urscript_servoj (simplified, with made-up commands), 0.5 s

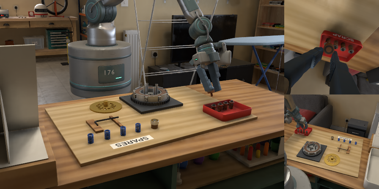R joints -21 49 97 -54 12 72, 690 211 107, 48 1 -88, -1 100 0, 24. Torso joints 249. Base. Camera 1462 -563 431, -82 47 -32, 49 87 1
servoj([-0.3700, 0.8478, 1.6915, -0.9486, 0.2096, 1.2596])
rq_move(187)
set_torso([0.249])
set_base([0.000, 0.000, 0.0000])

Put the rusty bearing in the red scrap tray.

servoj([-0.4545, 1.0052, 1.4419, -1.3517, 0.3209, 1.7467])
rq_move(201)
set_base([0.000, 0.000, 0.0001])
